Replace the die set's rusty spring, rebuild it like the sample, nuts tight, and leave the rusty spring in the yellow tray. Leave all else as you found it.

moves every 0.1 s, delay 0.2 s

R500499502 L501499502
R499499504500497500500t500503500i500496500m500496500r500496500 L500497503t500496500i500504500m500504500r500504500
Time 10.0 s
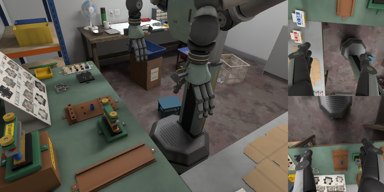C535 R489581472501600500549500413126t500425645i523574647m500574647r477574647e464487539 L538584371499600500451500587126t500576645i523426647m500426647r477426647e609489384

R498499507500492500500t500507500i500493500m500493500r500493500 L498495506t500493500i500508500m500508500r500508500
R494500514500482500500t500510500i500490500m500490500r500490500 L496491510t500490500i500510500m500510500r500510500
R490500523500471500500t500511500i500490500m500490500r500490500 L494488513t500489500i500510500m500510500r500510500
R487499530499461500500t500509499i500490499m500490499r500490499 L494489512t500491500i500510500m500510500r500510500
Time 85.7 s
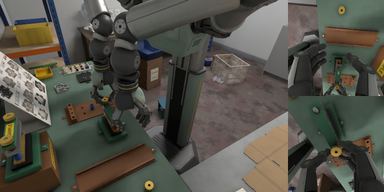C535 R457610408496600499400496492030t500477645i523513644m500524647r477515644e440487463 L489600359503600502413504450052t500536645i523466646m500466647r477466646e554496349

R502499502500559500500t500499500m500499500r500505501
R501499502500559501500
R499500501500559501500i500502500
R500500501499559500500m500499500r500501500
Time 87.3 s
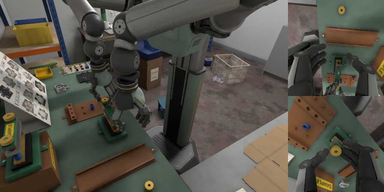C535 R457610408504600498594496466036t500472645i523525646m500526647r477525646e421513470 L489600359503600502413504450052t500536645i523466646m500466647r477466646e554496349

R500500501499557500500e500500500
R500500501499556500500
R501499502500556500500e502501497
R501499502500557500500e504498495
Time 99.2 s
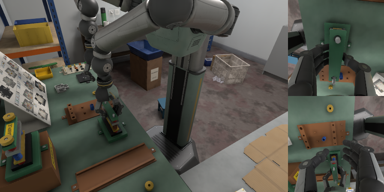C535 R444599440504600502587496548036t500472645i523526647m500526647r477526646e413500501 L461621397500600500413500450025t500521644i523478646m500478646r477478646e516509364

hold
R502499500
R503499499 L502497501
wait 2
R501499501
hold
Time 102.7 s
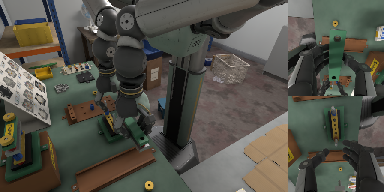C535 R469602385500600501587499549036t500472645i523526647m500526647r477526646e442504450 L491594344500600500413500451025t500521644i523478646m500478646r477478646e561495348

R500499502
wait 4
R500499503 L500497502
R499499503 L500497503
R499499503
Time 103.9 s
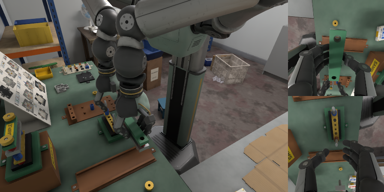C535 R469602385500600500587500549036t500472645i523526647m500526647r477526646e442504451 L491594345500600500413500450025t500521644i523478646m500478646r477478646e561495348

R501500502
R501505502
R502512502
R502520501
R502527501
R501531502
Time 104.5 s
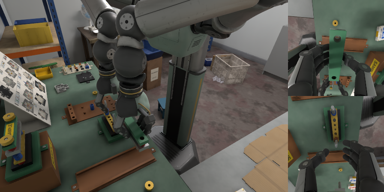C535 R469604386500600500587499549036t500472645i523526647m500526647r477526646e442506450 L491594345500600500413500450025t500521644i523478646m500478646r477478646e561495348

R501530502 Lt500466482r500523490
R501526502
R500520502t500502500i500497500m500497500r500498500
R500513502t500506500i500494500m500493500r500494500
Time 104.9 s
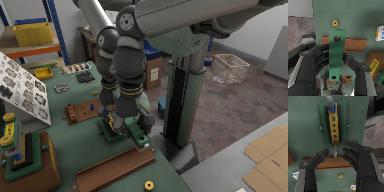C535 R470618385500600500587499549036t500472645i523526647m500526647r477526646e442514447 L491594345500600500413500450025t500521644i523478646m500478646r477478646e561495348

R500507502t500509500i500491500m500495500r500491500
Rt500504500i500495500m500495500r500495500
Rt500505500i500495500m500495500r500495500
R501499502t500502500i500499500m500498500r500499500
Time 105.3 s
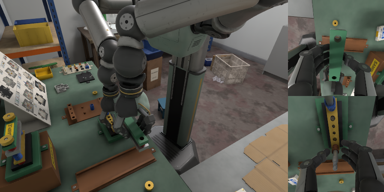C535 R470624385500600500587499549027t500477645i523521647m500521647r477521646e442518446 L491594345500600500413500450025t500521644i523478646m500478646r477478646e561495348

Rt500508498i500496499m500496499r500496499
R500499502t500520492i500489496m500490496r500490496
Rt500529485i500484494m500485494r500484494
Rt500523488i500489496m500487495r500489496
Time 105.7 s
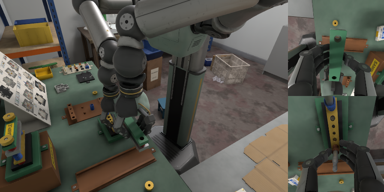C535 R470625385500600500587500549019t500481645i523517647m500517647r477517646e442519446 L491594345500600500413500450025t500521644i523478646m500478646r477478646e561495348

Rt500517492i500495499r500495499
Rt500512496i500502502m500489497r500502502
R503495504t500507498i500505503m500491498r500505503
R503490504t500506498i500505502m500492498r500505502
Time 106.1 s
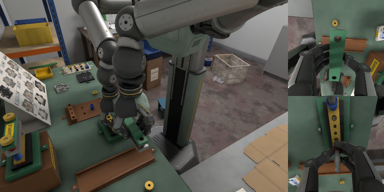C535 R469625385500600500587500548014t500487643i523504642m500518646r477504642e442519446 L491595344500600500413500450025t500521644i523478646m500478646r477478646e561495348

R502481503t500504499i500505502m500494499r500505502e502487501
R502468503t500503499i500505502m500496499r500505502
R502457503t500502499i500504501m500497499
R502452503t500501499i500503501r500503501
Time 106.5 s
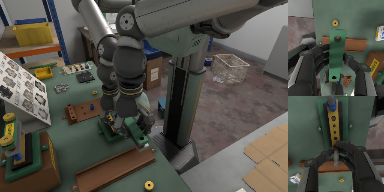C535 R469621385500600500587500549015t500484644i523509645m500517647r477509644e442516447 L491594345500600500413500450025t500521644i523478646m500478646r477478646e561495348

R499455504500501501500i500502500m500498499r500503500
R493465508500502501500t500500499i500502500
R486478515500504500500t500501500m500497499r500501500
R476492525500508500500t500504499i500499500m500496499r500499500
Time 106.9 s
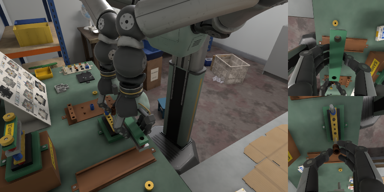C535 R470602386500600500588500548016t500483645i523513646m500517647r477513646e442504450 L491594345500600500413500450025t500521644i523478646m500478646r477478646e561495348

R467501534500511501500t500508497i500497499m500494498r500497499e473498527
R461505541500512502500t500512495i500495498m500492497r500495498e471499533
R459505543500512502500t500509497i500496499m500493498r500496499e470502537
R458506544500513502500t500507498i500498500m500492498r500498500e471504539
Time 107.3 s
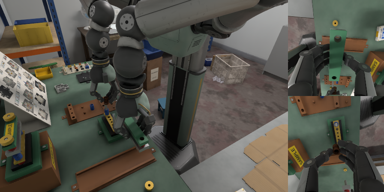C535 R460597395499600500592501538016t500484644i523513646m500517647r477513646e433501460 L491595345500600500413500450025t500521644i523478646m500478646r477478646e561495348

R459505543500513502500t500504499m500492498e474504540
R459506543500513502500t500502500i500501501m500493498r500501501e477504542
R458506543500513502500t500501500i500502501r500502501e480505542
R458505544500513502500t500501500m500494498e483506543
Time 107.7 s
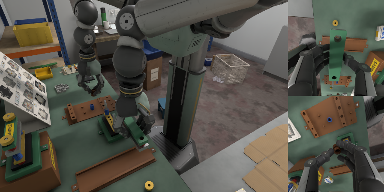C535 R442600413496600500598504520015t500486644i523509645m500518647r477510645e420501478 L491594345500600500413500450025t500521644i523478646m500478646r477478646e561495348

R459505543500513502500t500499500i500502501r500502501e485507544
R459506543499513502500m500495499e488508544
R458505543499513502500i500502500m500496499r500502500e491507544
R459505544499513502500e494508543
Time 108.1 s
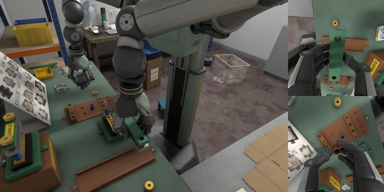C535 R423603432493600501600507500016t500484645i523511646m500517647r477512646e413504498 L491594345500600500413500450025t500521644i523478646m500478646r477478646e561495348

R459506543499513502500r500501500e497508539
R458506543499514502500m500498499
R459505542499513502500m500497499
R459505543499513503500
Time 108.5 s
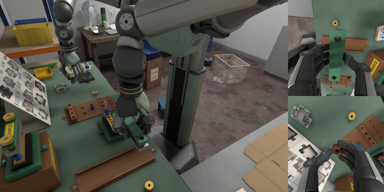C535 R405606451491600500598509480016t500483645i523513646m500516647r477513646e410507519 L491594345500600500413500450025t500521644i523478646m500478646r477478646e561495348

R459506543499513503500t500502499
R459506543499513502500e504510526
R460505542499513502500e505506523
R459505542499513503500t500503499i500499500m500496499r500499500
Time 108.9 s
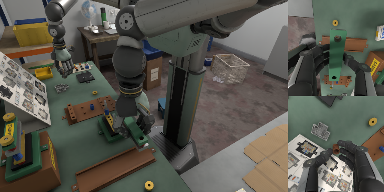C535 R386609469488599501591511461016t500483645i523513646m500517647r477514646e411513536 L491594345500600500413500450025t500521644i523478646m500478646r477478646e561495348

R459505542499513503500t500504499
R460505542498513502500m500495499
R460505541498513502500m500496499
R460505542498513503500t500502500
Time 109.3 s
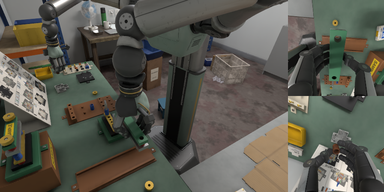C535 R367612488486599502581513443016t500483645i523512646m500517647r477513646e414516546 L491594345500600500413500450025t500521644i523478646m500478646r477478646e561495348

R460505542498513503500t500501500i500501500m500497499
R459504542498513503500r500501500e498513499
R460505541499513503500t500501500
R463505539499512502500
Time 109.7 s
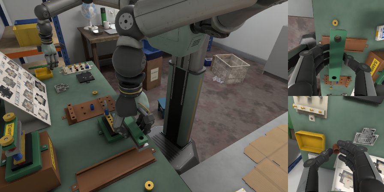C535 R349615506483599501568512428016t500483645i523512646m500517647r477513646e415521551 L491594345500600500413500450025t500521644i523478646m500478646r477478646e561495348

R467503533498510502500
R473502528498509503500
R480501521499507503500m500498499
R489499513500504502500
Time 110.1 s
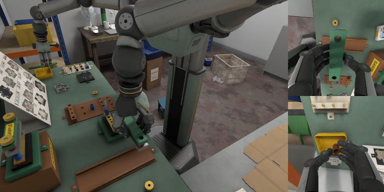C535 R332617523481598502554512417016t500483645i523513646m500517647r477513646e413525547 L491594345500600500413500450025t500521644i523478646m500478646r477478646e561495348

R495499508500502501500
Rt500501499
R501498501
hold
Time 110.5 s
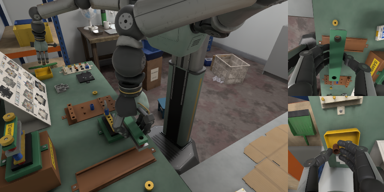C535 R325618530479598502547512413017t500483645i523513646m500517647r477514646e411527543 L491594345500600500413500450025t500521644i523478646m500478646r477478646e561495348

hold
Rt500503499m500497499
Rt500504499i500499500m500496499r500499500
Rt500505499
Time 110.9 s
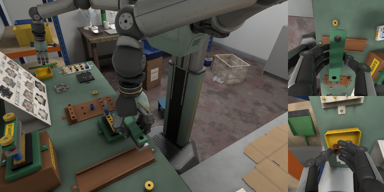C535 R325618530479598502547512413017t500482645i523513646m500517647r477514646e411527542 L491594345500600500413500450025t500521644i523478646m500478646r477478646e561495348

Rt500504499
Rt500503499
Rt500501499m500496499
R503498500t500501500i500501500m500497499r500501500
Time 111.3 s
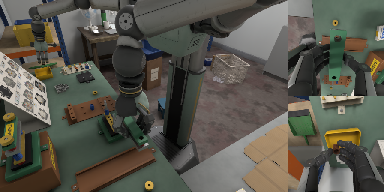C535 R325618530479598502547512413016t500484645i523512646m500517647r477513646e411527542 L491594345500600500413500450025t500521644i523478646m500478646r477478646e561495348

R503498499
R503498499t500501500
hold
hold
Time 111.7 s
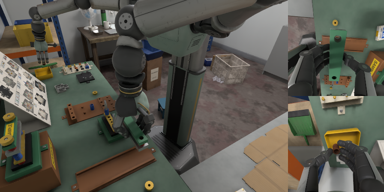C535 R325618529479598502547512413016t500483645i523513646m500517647r477513646e411527543 L491594345500600500413500450025t500521644i523478646m500478646r477478646e561495348

hold
R500502497
R499507492
R496515486
R494522482
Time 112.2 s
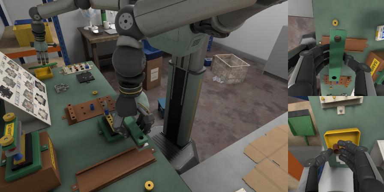C535 R325619529479598502547512413016t500483645i523513646m500517647r477514646e411527542 L491594345500600500413500450025t500521644i523478646m500478646r477478646e561495348

R496527486
R499526493
R502520499
R503514501 L502496501500500500500
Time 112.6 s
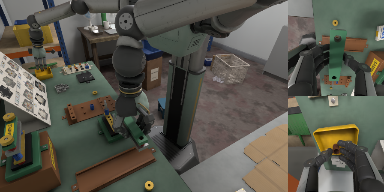C535 R322628522479598502547512413016t500483645i523513646m500517647r477514646e408533532 L491594345500600500413500450025t500521644i523478646m500478646r477478646e561495348

R502508501t500501500 Lt500466483i500523490r500524490
R502506500
R502503500
hold
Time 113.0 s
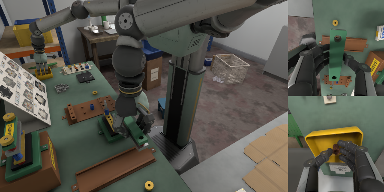C535 R322636522479598502547512413016t500483645i523513646m500517647r477514646e408538529 L491594345500600500413500450025t500521644i523478646m500478646r477479646e561495348

hold
hold
Rt500501500m500499500
R502498500t500501500m500500501
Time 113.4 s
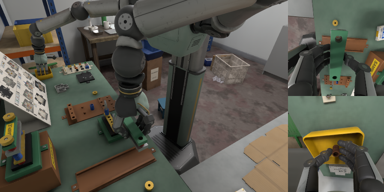C535 R322637522479598502547512413016t500482645i523513646m500516647r477514646e408539529 L491594345500600500413500450025t500522645i523479645m500479646r477479646e561495348

Rt500499500i500501500m500501500r500501500
R503497500t500500499i500501500m500500499r500501500
R503492500t500499500m500500499
R502484501t500499500i500501500m500501500r500501500
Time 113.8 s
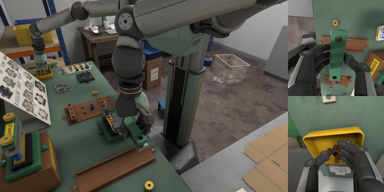C535 R322637522479598502547512413017t500482646i523513646m500517647r477514646e408539528 L491594345500600500413500450025t500522645i523479645m500479646r477479646e561495348

R503471501t500496500i500504500m500504500r500504500
R506461498500499500500t500493500i500509500m500508500r500508500
R515462490501495499500t500491499i500511500m500510500r500511500
R524471482502491498500m500507500
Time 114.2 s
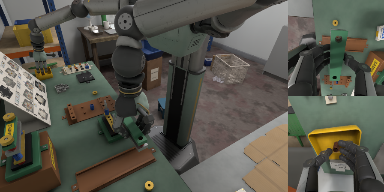C535 R322631522479598502547512413020t500481645i523515646m500518647r477515646e408535532 L491594345500600500413500450025t500522645i523479645m500479646r477479646e561495348

R535483473503487498500m500503500
R544493466503484497500t500498500
R548497462503482497500i500502500
R548499462503481497500
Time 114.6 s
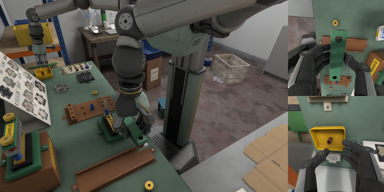C535 R332618514481598502558513420036t500473645i523525646m500527647r477525646e411526542 L491594345500600500413500450025t500522645i523479645m500479646r477479646e561495348

R549499461503481496500
R548498461502481496500e498495493
R548498462502481496500e497493490
R547498462502481497500e496494487
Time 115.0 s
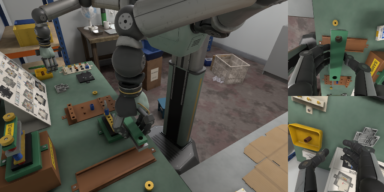C535 R352618497484599502579514440037t500472645i523527646m500527647r477526646e413525546 L491594345500600500413500450025t500522645i523479645m500479646r477479646e561495348

R547499462502481497500e495495483
R548499463502481496500
R547498463502481496500
R547498462501481497500
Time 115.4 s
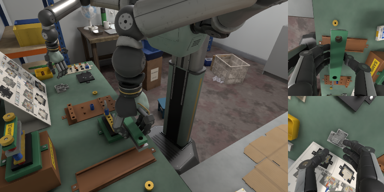C535 R373617480488599501593512466037t500472645i523527646m500527647r477526646e411522542 L491594345500600500413500450025t500522645i523479645m500479646r477479646e561495348

R547499462501481497500
R548499463501481497500e495493463
R547499462500482497500e496494462
R547498462500482497500e499488457
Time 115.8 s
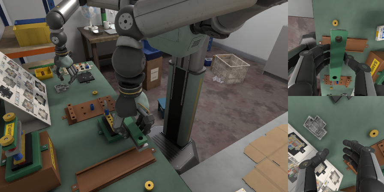C535 R393617463492600501600508494037t500472645i523527646m500527647r477526646e409521531 L491594345500600500413500450025t500522645i523479645m500479646r477479646e561495349

R548499462500481497500e502487452
R546498463500481497500e504493453 Lt500464481i500521491m500521492
R543498466500482497500e505499457
R538500471500484497500e506500462
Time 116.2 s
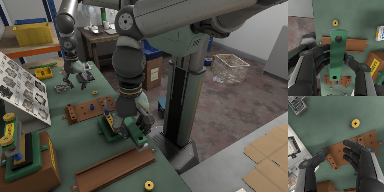C535 R414617446496600500597504523037t500472645i523527646m500527647r477526646e408516513 L491594345500600500413500450025t500522645i523479645m500479646r477479646e561495348

R529508479500489498500
R519515486499493499500
R509515494499496499500
R502510500
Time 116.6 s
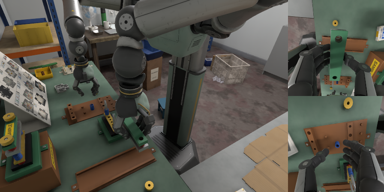C535 R430618432499600501589500545037t500472645i523527646m500527647r477526646e410516496 L491595345500600500413500450025t500522645i523479645m500479646r477479646e561495348

R500505501
hold
hold
hold
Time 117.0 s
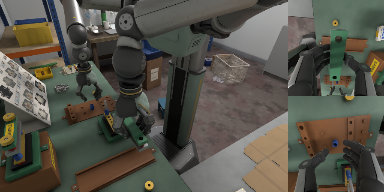C535 R432624430500600500588500548037t500472645i523527646m500527647r477526646e410519493 L491594345500600500413500451025t500522645i523479645m500479646r477479646e561495348

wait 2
R500500502
R499500503
R499500503
hold
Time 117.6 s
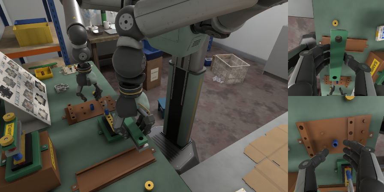C535 R432624430500600500588500548037t500472645i523527646m500527647r477526646e410519493 L491594345500600500413500450025t500522645i523479645m500479646r477479646e561495348

hold
R500503501
R500508501
R500514501
